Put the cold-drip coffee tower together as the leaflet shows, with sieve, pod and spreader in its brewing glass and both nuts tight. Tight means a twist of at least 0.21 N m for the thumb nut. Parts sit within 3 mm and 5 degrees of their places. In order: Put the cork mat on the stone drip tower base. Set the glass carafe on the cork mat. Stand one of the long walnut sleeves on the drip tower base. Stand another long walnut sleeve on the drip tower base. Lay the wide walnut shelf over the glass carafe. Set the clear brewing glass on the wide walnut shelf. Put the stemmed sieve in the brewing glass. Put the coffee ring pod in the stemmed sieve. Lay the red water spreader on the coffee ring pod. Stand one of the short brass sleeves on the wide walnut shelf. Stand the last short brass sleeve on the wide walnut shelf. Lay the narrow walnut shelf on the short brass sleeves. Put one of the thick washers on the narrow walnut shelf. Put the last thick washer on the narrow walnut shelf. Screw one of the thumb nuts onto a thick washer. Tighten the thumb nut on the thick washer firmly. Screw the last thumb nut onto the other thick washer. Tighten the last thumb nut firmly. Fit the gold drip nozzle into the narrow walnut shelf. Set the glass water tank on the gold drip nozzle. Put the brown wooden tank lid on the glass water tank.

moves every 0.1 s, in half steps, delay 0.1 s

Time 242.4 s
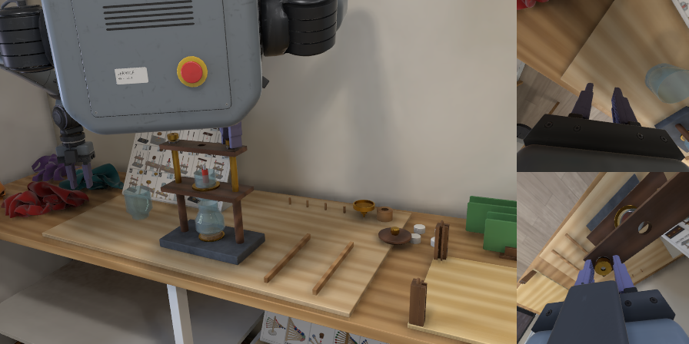C519 R479576531500600500444500583037e544479550 L360618589500600499600500501036e337506533

R500500500500388500500e494490497
R500500500500388500500
R500500500500388500500
R500500500500388500500e496488498
R500498500500388500500
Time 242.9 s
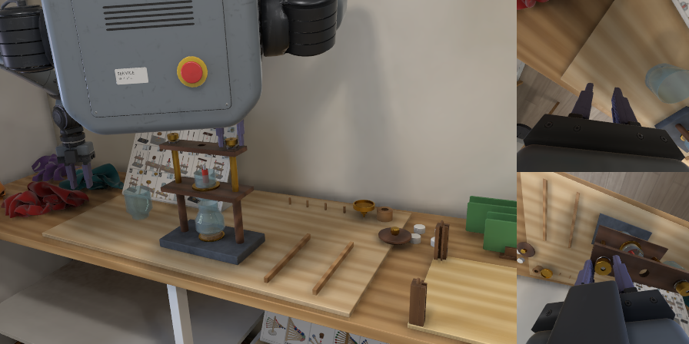C519 R479576531500600500401500490037e543476550 L360618589500600499600500501036e337506533

R502498499500388500500
R502500499500388500500e498490497
R500502500500388500500
R500500500500390500500
R500498500500388500500e498488497
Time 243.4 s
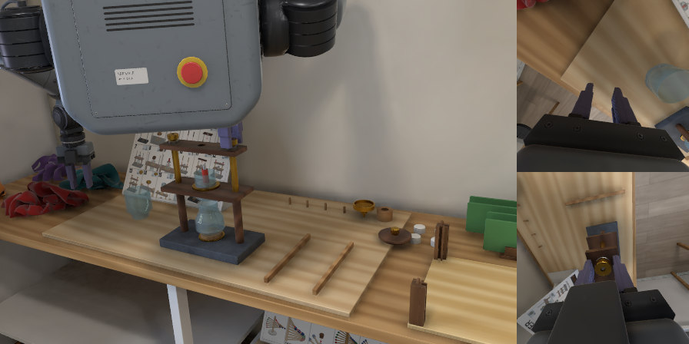C519 R479576531501600500461501408037e541474549 L360618589500600499600500501036e337506533

R500500500498388501500
R500500500498388501500e500488496
R500500500500388500500
R501500502500406500485
R498500501500450500500
